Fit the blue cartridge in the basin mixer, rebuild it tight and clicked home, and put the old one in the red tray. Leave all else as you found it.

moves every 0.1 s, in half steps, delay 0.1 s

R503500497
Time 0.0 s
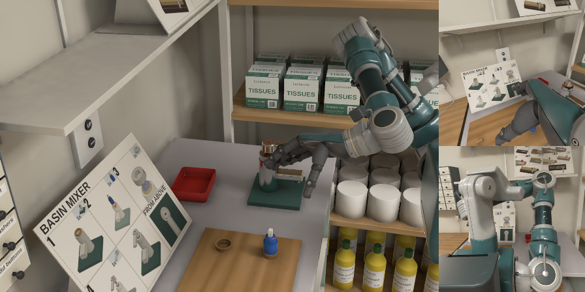C529 R529638480434567466443486581096t515488623i521606624m504606625r487607622l472604602e579593555

R503496497
R502490496e500492500
R500480497e500480500
R500470497e497468500
R503460497e499460501
R503452497e501456501
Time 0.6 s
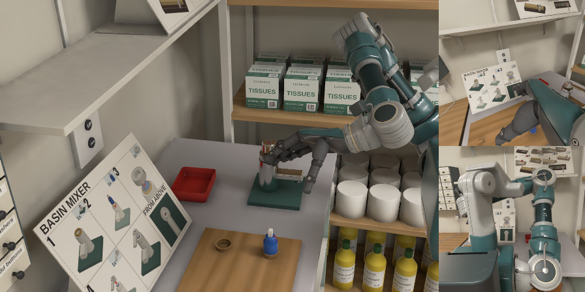C529 R528634480434567465443486581096t515488623i521606624m504606625r487607622l472604602e579590555

R503444497e503454503
R501446499e501454501
R501450499e500454500
R500456497e500454500
R502454496e500456500
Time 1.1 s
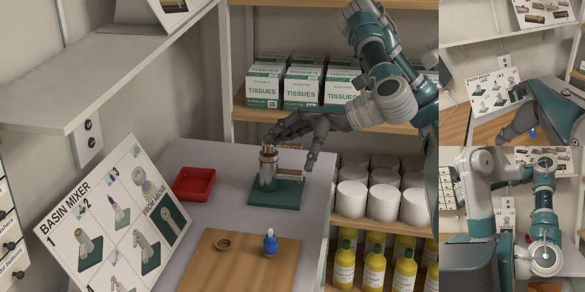C529 R529621481434567465443486581096t515488623i521606624m504606625r487607622l472604602e579578555

R502456496e499458499
R503456497e499458501
R503458497e497456500
R503454497e499454501
R502452496e500454500
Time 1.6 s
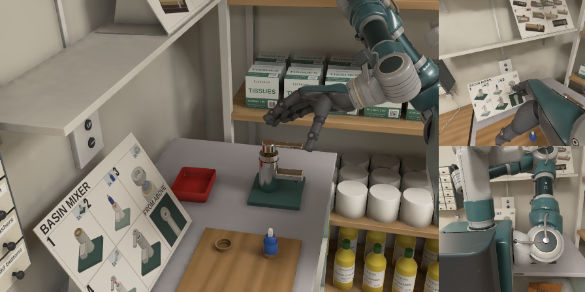C529 R529610480434567465443486581096t515488623i521606624m504606625r487607622l472604602e579567555

R502454496e500456500
R503456497e500456500
R503458497e497456500
R501454499e499454501
R500454497e499454501
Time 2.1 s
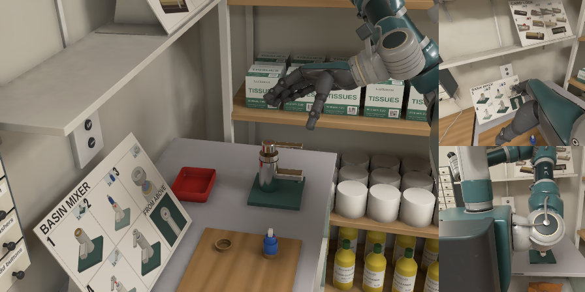C529 R529598480434567465443486581096t515488623i521606624m504606625r487607622l472604602e579556555

R502452496e500454500
R502454496e499456499
R503454497e500456500
R503454497e500456500
R503456497e500456500
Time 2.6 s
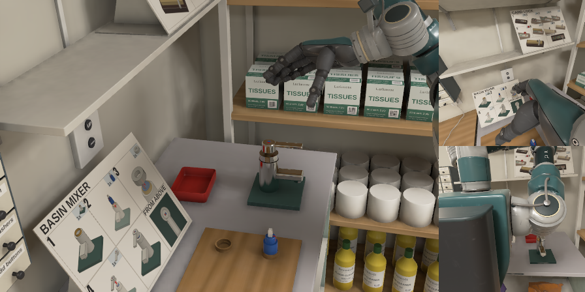C529 R528587480434567465443486581096t515488623i521606624m504606625r487607622l472604602e579544555

R502458496e497456500
R502464496e496458498
R502474496e496466498
R503484497e497480500
R503494497
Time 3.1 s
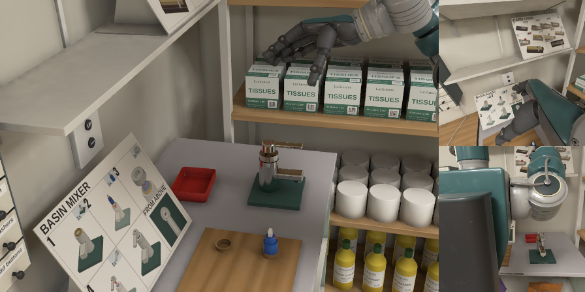C529 R528577480434567465443486581096t515488623i521606624m504606625r487607622l472604602e579533555

hold
hold
hold
hold
B504506497
B512518491
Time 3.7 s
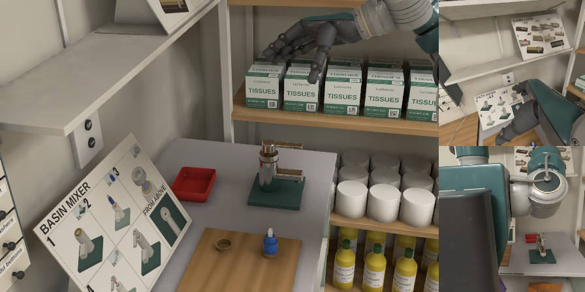C529 R529577480434567465443486581096t515488623i521606624m504606625r487607622l472604602e579533555

B521532484
B527540480
B526540481
B520530486
B509514493
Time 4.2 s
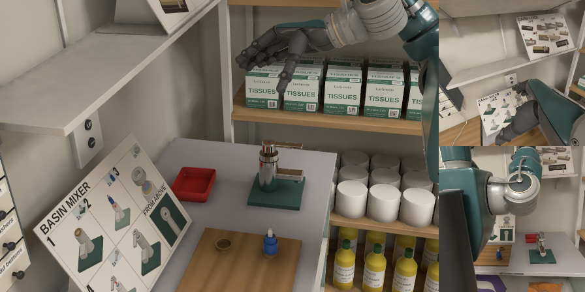C529 R513577472432567469448486584096t515488623i521606624m504606625r487607622l472604602e569533545

hold
hold
hold
hold
hold
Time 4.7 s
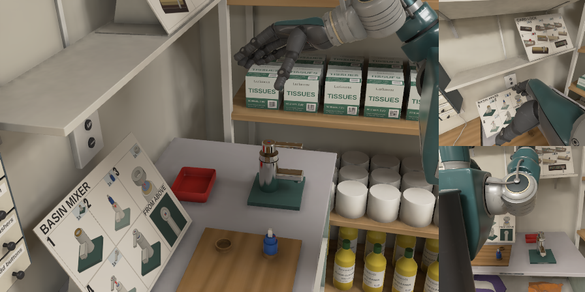C529 R514576474432566470449486585096t515488623i521606624m504606625r487607622l472604602e567532544

hold
hold
hold
hold
hold
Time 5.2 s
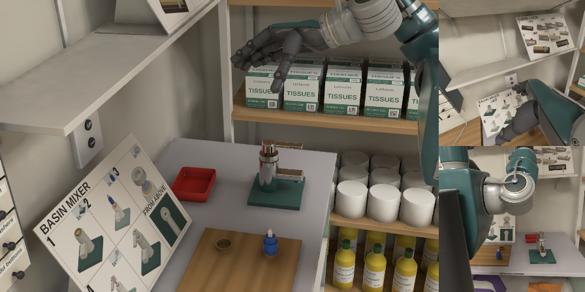C529 R513577473432567470449486585096t515488623i521606624m504606625r487607622l472604602e567533544

hold
Ri501500500r500492501l500499501
Ri502500500m501500500r500462496l502480507
Rm502500500r502437471l505448498
Ri502500500m502500500r502446450l507437471
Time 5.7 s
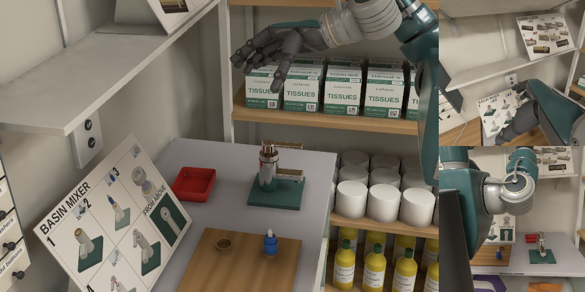C529 R512577473432567470449486585096t515488623i522605624m504606625r487582621l473593607e567533544

Rr502472451l505457452
Rr501495472l502486460
Rl500500482
Rr500501497l500501496
R503502497r500500498l501500498
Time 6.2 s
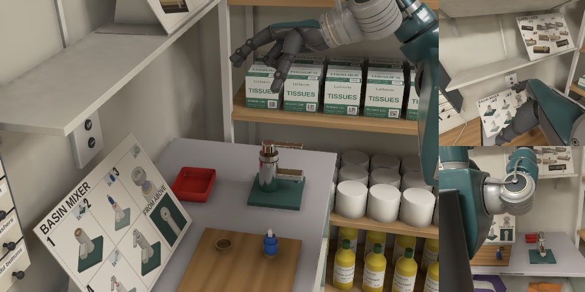C529 R512577473432567470449486585096t515488623i524605624m506606625r490540568l478539561e567533544

R504506496499500496500
R504518496494500492500e497504506
R508530494490498485500e499506510
R513544493485498478500e497508514
R520554491480498469500e496512518
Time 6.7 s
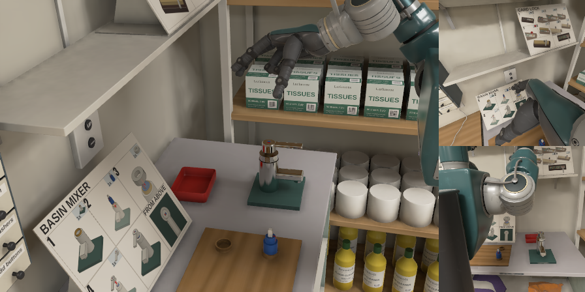C529 R514581472437570466447494585096t515488623i524605624m506606625r490540566l479539560e567533545

R525564488475498462500e495514523
R534570485470500457500e495516526
R546572481464504451500e493520530
R556572474457506444500e493522533
R565566468450510440500e494526535
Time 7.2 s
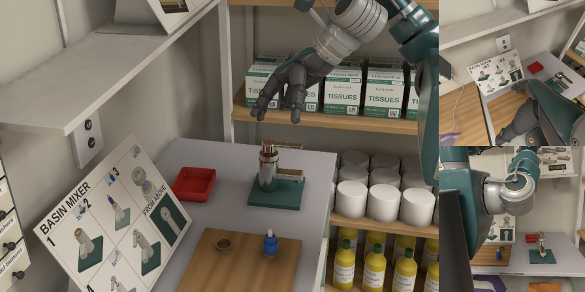C529 R523598468463576447453535581096t515488623i524605624m506606625r490540566l479539560e565537550

R569556464445516436500e494528538
R573540456441522432500e495532540
R571522452437528430500e495534543
R563504449434536428500e496536544
R549486450431544425500e498540545
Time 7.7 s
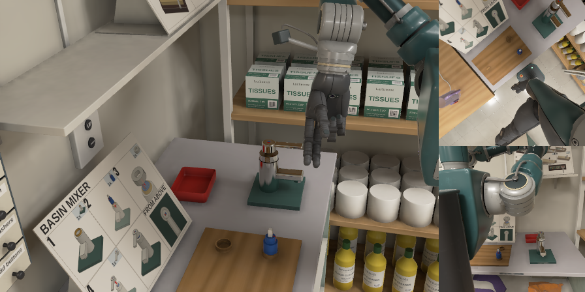C529 R540608457487553416501585553096t515488623i524605624m506606625r490540566l479539560e564543559

R529470453431552422500e498544545
R505458460432560420500e501546545
R480454472435568420500e501546545
R453458488441574420500e504548545
R434468505444578420500e505548544
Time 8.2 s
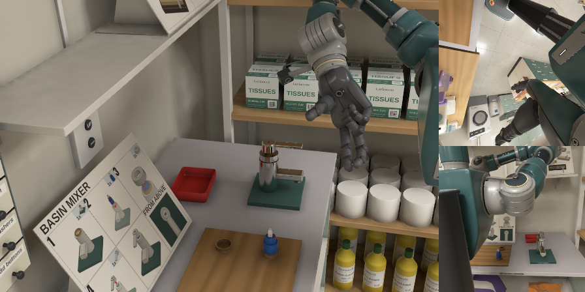C529 R541598448461514409568571483096t515488623i524605624m506606625r490540566l479539560e565552569

R417486525449580420500e508550544
R409506545456582422500
R408530561463584423500
R415550574470584424500e513544535
R429570582475580425500e515542534
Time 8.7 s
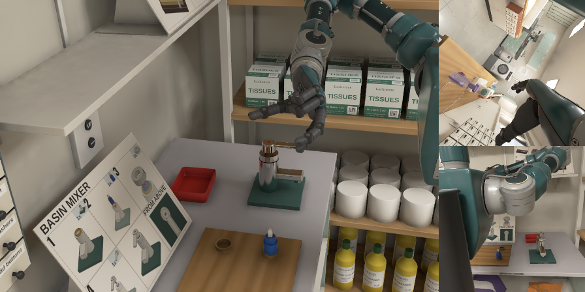C529 R518599460419527447556504417096t515488623i524605624m506606625r490540566l479539560e567562578

R446586590483576428500e516540532
R466592592489572431500e517534528
R486596589493568435500e517530525
R503596583498562439500e516526521
R517590575501554445500e516522521
